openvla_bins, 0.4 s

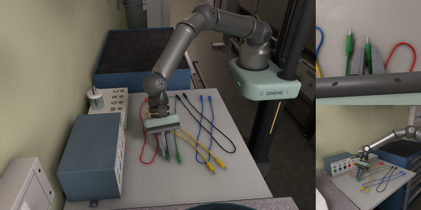R 28 156 774, 16 99 4, -97 17 -18, 11. Camera 587, -3 -82 -57

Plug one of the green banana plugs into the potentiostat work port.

127 106 113 125 138 130 0
